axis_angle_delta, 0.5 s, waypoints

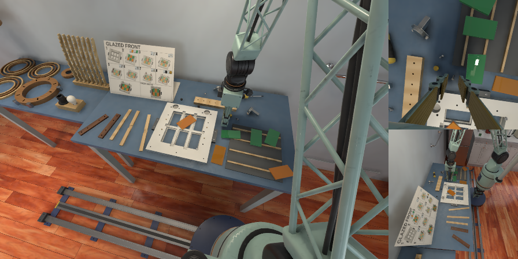R 606 191 900, 0 0 -100, -100 -1 0, 35. Base. Camera 49 227 1581, 55 14 -82, 24 -97 0

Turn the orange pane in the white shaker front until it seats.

position: -1.8 8.4 4.5; rotation: 0.00 0.00 1.00 21.5
